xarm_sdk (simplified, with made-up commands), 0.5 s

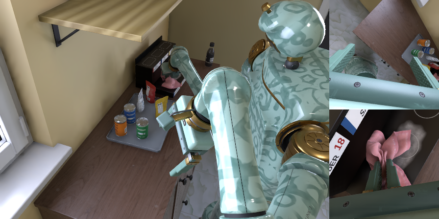R 439 -496 870, 21 -53 -82, -93 -37 0, 11. L 403 259 1158, 40 -18 -90, 29 -91 31, 110. Base. Camera 407 684 1609, 3 -78 -63, -100 -8 5
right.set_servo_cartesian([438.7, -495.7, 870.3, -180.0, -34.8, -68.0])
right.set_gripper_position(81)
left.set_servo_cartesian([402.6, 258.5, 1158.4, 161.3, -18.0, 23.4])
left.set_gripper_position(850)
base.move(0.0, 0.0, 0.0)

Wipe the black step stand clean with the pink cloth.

right.set_servo_cartesian([405.7, -591.6, 867.3, -180.3, -34.1, -67.9])
right.set_gripper_position(45)
left.set_servo_cartesian([402.7, 257.3, 1158.8, 161.3, -18.1, 23.4])
base.move(-0.1, 0.0, 0.0)
